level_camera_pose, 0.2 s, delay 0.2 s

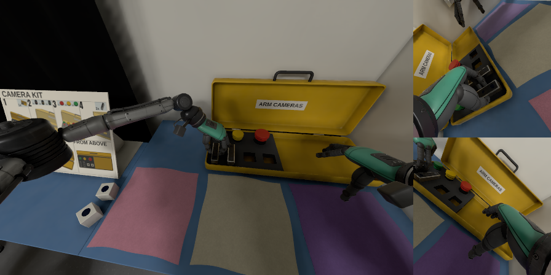R 331 339 204, -2 98 21, -2 -21 98, 96, tips 15 -12 123, 21 106 124, 4 106 125, -13 107 122, -28 104 102. L 22 400 349, 3 100 0, -99 3 14, 24, tips 15 -27 125, 24 -65 126, 6 -65 126, -10 -43 56, -22 -42 51. Base. Head 8 30. Camera 1207, -2 69 73, 100 3 0
R583585301498598521498479598096t500500500i500500500m500500500r500500500l500500500 L505600337503600500401503514024t500500500i500500500m500500500r500500500l500500500 B500500500 E500500

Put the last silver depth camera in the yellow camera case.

L505600337503600500401503514030t500503500i500497500m500496500
